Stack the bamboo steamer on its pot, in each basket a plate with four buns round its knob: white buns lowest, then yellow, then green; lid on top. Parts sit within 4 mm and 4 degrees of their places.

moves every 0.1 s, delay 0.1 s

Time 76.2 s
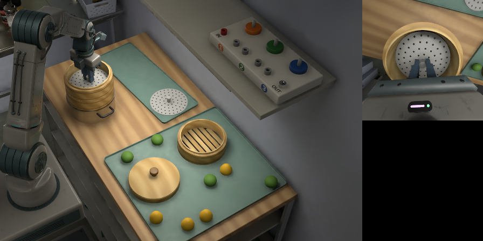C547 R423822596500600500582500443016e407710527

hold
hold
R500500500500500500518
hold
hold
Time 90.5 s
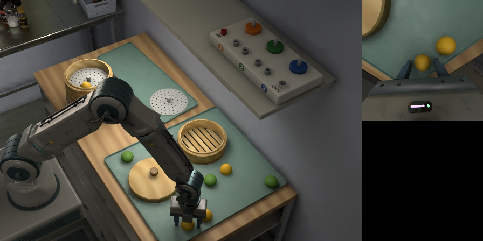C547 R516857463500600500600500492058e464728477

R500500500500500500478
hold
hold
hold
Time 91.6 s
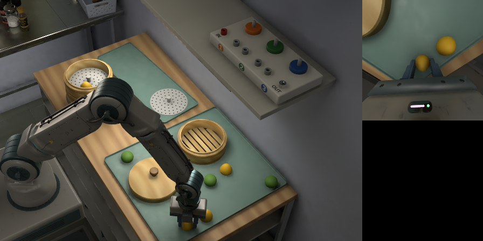C547 R515857463500600500600500492037e464728477

hold
R499490502
R496479506
R487471520
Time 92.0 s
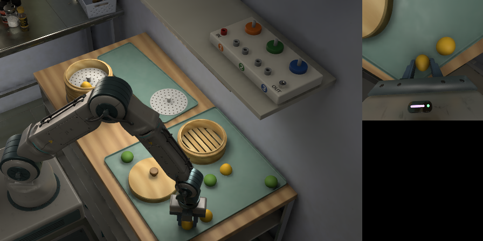C547 R515854464500600500600500492037e463727478

R478471534
R473474544
R471478547e469478527
R470481548e470481526
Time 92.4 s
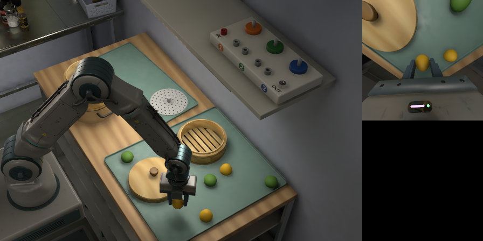C547 R506843478500600500600500492037e452717484

R470483549e469483523
R469483548e469484519
R469483548
R470483548
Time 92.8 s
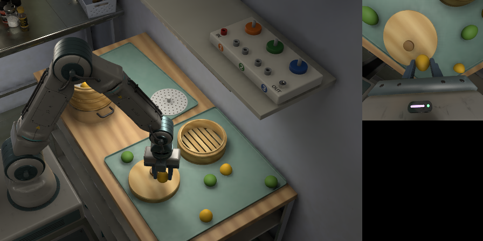C547 R493835498501600500600499492037e439709494

R470483548
R470483548
R469483548
R470483549
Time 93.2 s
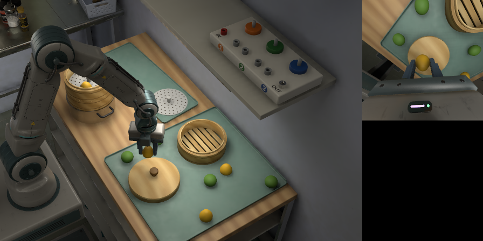C547 R480828518501600500600499492037e426704499

R470483549
R470482548
R470482548500500501500
R470483549
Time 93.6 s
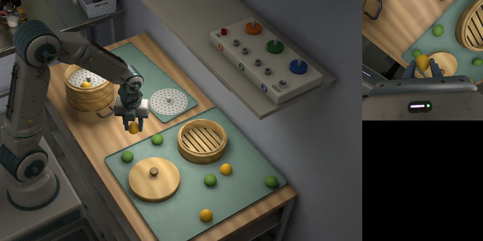C547 R467821538501600500600499492037e416702501

R470484548
R470483548
R470482548
R470483548
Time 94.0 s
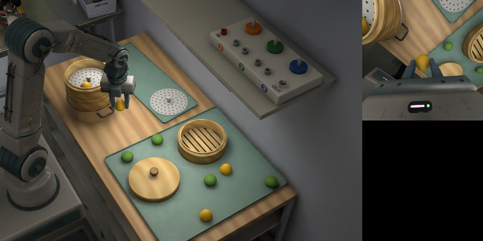C547 R455814558501600499600499492037e411701504

R470484548
R470484548
R469485549
R469487549e493508524
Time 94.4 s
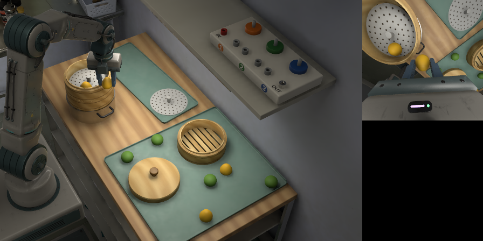C547 R442807578501600500600499492037e408702510

R469490550501500501500
R469495550
R471501547
R478511536
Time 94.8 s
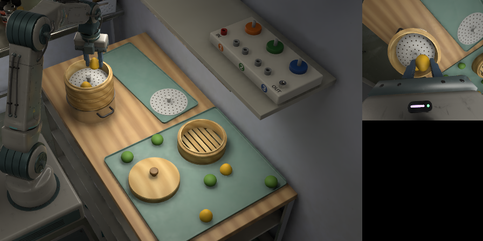C547 R429804599500600500600500492037e406707521

R486518522
R494514509
hold
hold
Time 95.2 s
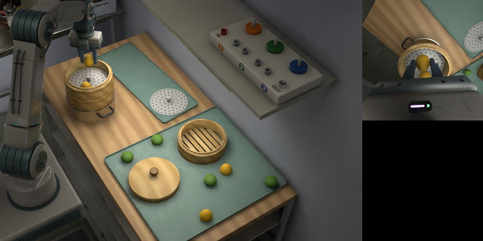C547 R423809607500600500600500492037e405712530

hold
hold
R500500500
R500508500
R501522500
